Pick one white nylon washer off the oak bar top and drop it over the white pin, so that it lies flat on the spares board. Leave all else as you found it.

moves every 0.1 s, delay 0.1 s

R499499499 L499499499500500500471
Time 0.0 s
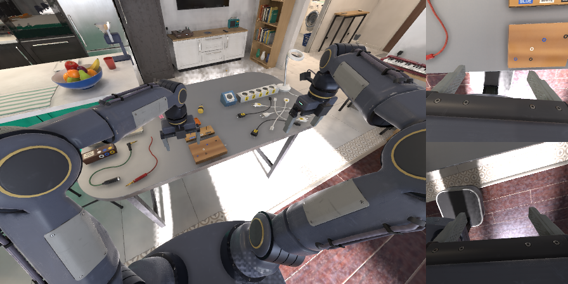C549 R585590348500600500596500528110e573531271 L475610345500600500596500529110e444535275

L503500502
L510502506500500500460
L519505511500500500460
L526509517500500500460
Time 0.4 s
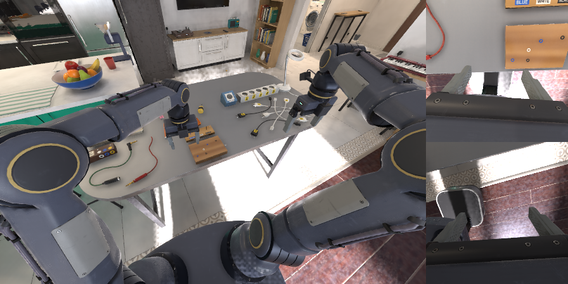C549 R585590349500600500596500528110e573531271 L478611347500600500596500529082e445536276

L529513520500500500460
L529517520501500500462
L524520516
L517521511
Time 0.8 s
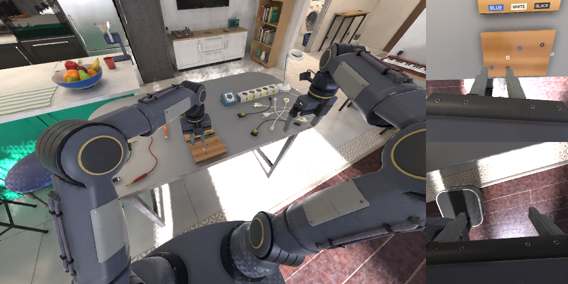C549 R585590348500600500596500528110e573531271 L490617355499600500596501529024e453542286

L509518506
L504513502
L500507500
L499503499
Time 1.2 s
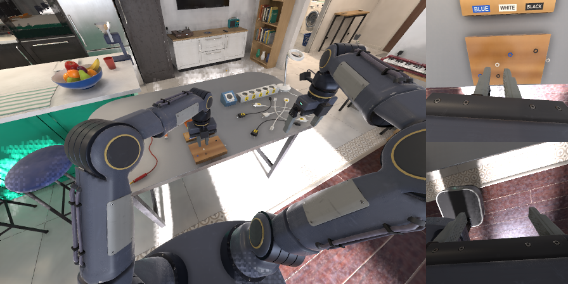C549 R585590348500600500596500528110e573531271 L493624358500600500596500529022e457546290

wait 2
L500499499
hold
L500501499
L499507499
L499514499
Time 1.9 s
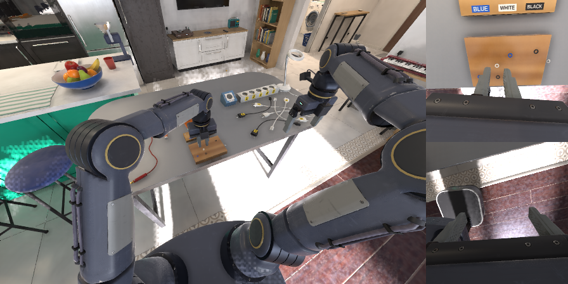C549 R585590348500600500596500528110e573531271 L493625358500600500596500529022e458546291

L500516499
L500514499
L500510499
L499507498
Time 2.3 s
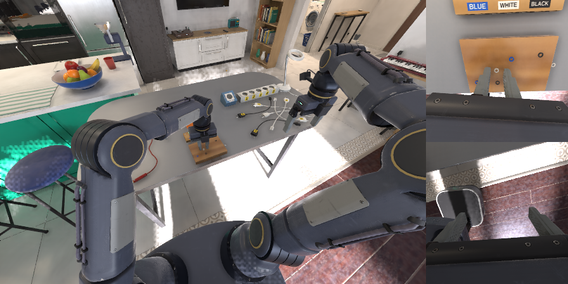C549 R585590348500600500596500528110e573531271 L494630358500600500596500529022e458548292

hold
hold
L499501499500500500495
hold
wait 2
